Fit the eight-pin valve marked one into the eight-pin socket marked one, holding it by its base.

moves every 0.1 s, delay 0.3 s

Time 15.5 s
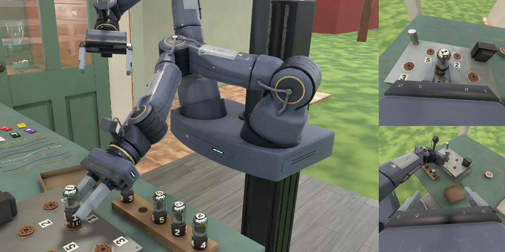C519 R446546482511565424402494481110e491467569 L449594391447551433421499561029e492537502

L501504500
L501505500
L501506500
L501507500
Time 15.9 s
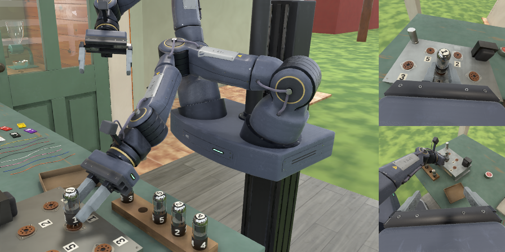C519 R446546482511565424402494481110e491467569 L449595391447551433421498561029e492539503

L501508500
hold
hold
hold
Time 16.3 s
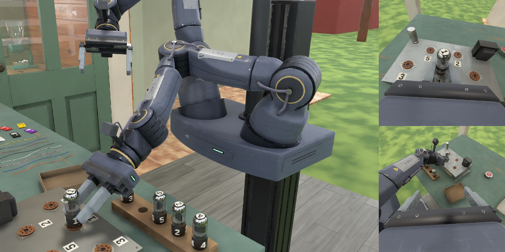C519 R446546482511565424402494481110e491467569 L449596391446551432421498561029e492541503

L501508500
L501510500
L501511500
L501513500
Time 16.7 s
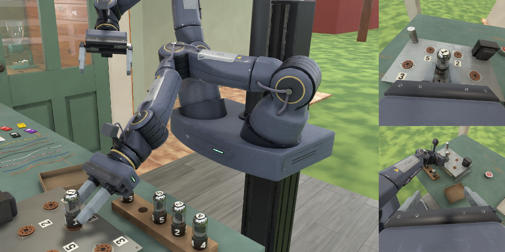C519 R446546482511565424402494481110e491467569 L449596391446550432421499562029e492541503

L501514499
L501516499
L501515499
L501516499
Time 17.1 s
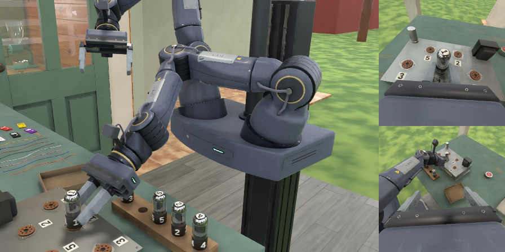C519 R446546482511565424402494481110e491467569 L449597391446549432421498561029e492543504

L501518500e497498494
L500502499501500499500e499496497
Le499494498
hold
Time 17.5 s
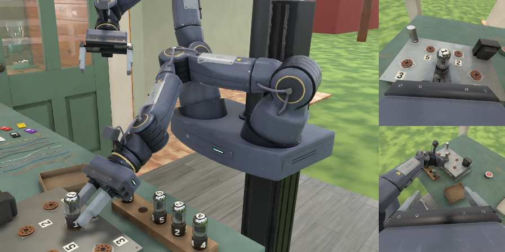C519 R446546483511565424402494481110e491467569 L449598391446549431421498561029e492545504

hold
hold
hold
L501499500502501498500
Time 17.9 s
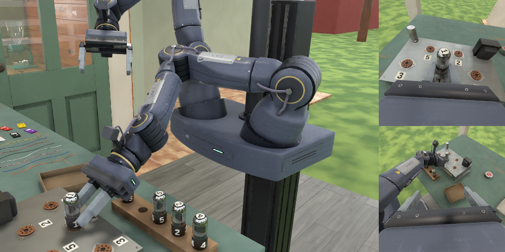C519 R446546482511565424402494481110e491467569 L449598391446549431421499561029e492544504

L501498500
L501497500
hold
hold
L501499501
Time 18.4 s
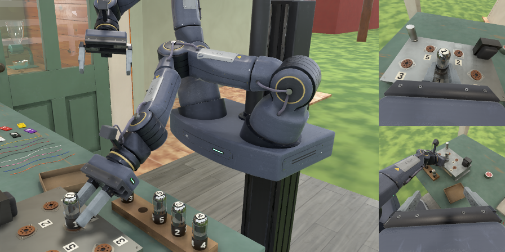C519 R446546482511565424402494481110e491467569 L448598391447552433421499561029e492540502

L501501501499500501517
L501502501
hold
hold
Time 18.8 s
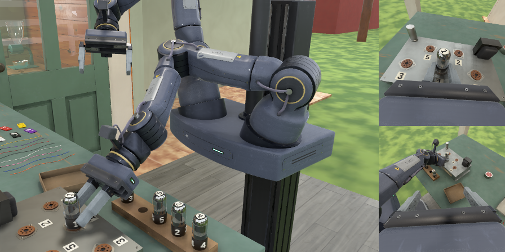C519 R446546482511565424402494481110e491467569 L448598391447552433421499561029e492540502

L501502500
hold
L502500501
L505495506
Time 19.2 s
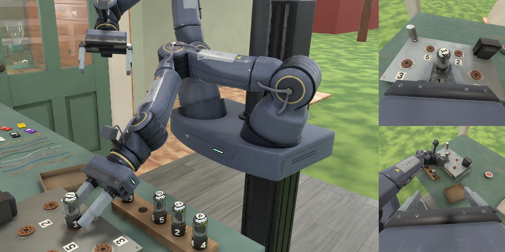C519 R446546482511565424402494481110e491467569 L449598391447551433421499561046e492541503

L509489511
L514482516
L517478519e515470518
L517475520e517461514
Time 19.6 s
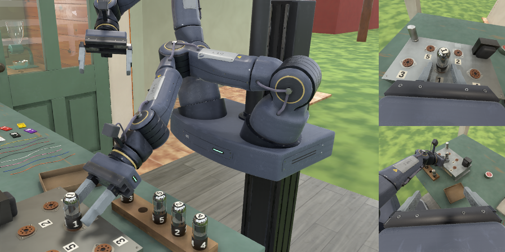C519 R446546482511565424402494481110e491467569 L450596392447551433421499562046e492540504

L515474518e519461513
L514473517e521465512
L514472516e523466512
L512475513e521469509
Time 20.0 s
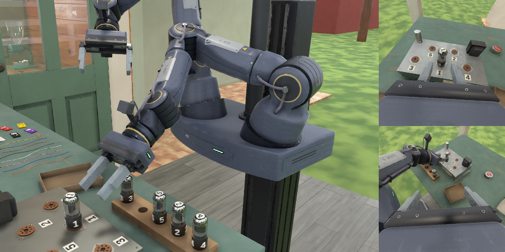C519 R446546482511565424402494481110e491467569 L456586400446551433421499562046e498529510

L510482510e518476506
L506491506e511487503
Le504496501
hold
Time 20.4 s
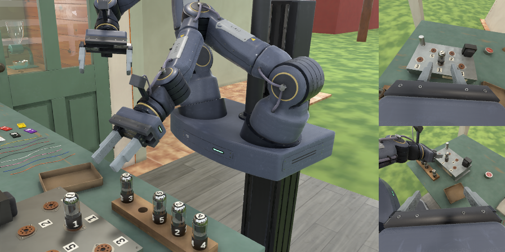C519 R446546482511565424402494481110e491467569 L461575407447551433421499562046e507515515

hold
hold
hold
hold
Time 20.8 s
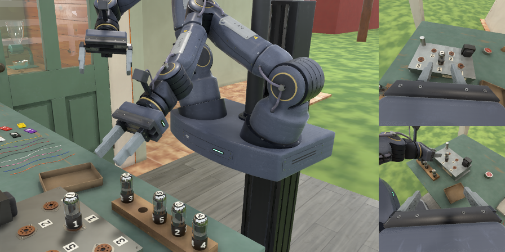C519 R446546482511565424402494481110e491468569 L462574408447551433421499562046e510511516

hold
hold
hold
hold
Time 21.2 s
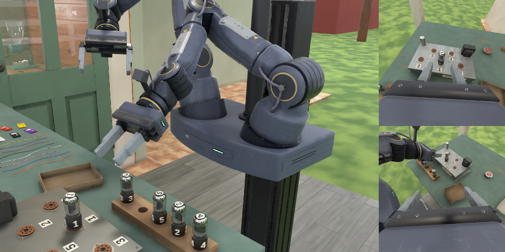C519 R446546482511565424402494481110e491468569 L462574408447551433421499562046e510511516

hold
hold
hold
hold
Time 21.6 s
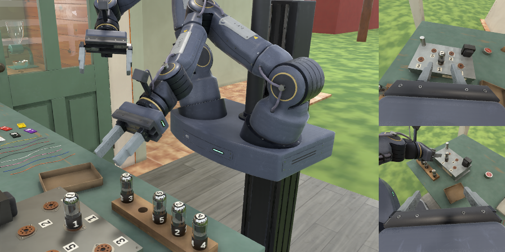C519 R446546482511565424402494481110e491468569 L462574408447551433421499562046e510511516

done
